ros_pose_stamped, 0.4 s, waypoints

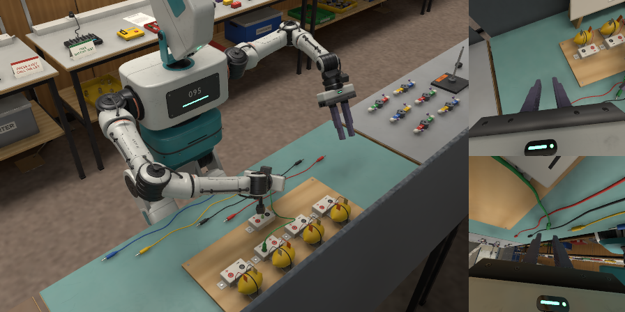R 358 152 47, -44 69 -58, -84 -54 0, 30. L 453 417 153, 55 -11 -83, -20 -98 0, 30. Base. Camera 1144 -640 1035, -61 49 -63, 64 77 -2
right_pose: {position: {x: 0.3576, y: 0.1520, z: 0.0471}, orientation: {x: -0.780, y: 0.424, z: 0.405, w: 0.221}}
right_gripper: {position: 0.0295}
left_pose: {position: {x: 0.4527, y: 0.4174, z: 0.1529}, orientation: {x: 0.950, y: -0.097, z: 0.294, w: 0.029}}
left_gripper: {position: 0.0301}
base: {forward: 0.0000, left: 0.0000, turn_left: 0.000}

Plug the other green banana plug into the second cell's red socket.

right_pose: {position: {x: 0.3558, y: 0.1513, z: 0.0182}, orientation: {x: -0.783, y: 0.419, z: 0.405, w: 0.219}}
left_pose: {position: {x: 0.4529, y: 0.4176, z: 0.1529}, orientation: {x: 0.950, y: -0.097, z: 0.295, w: 0.029}}
base: {forward: 0.0001, left: 0.0000, turn_left: 0.000}
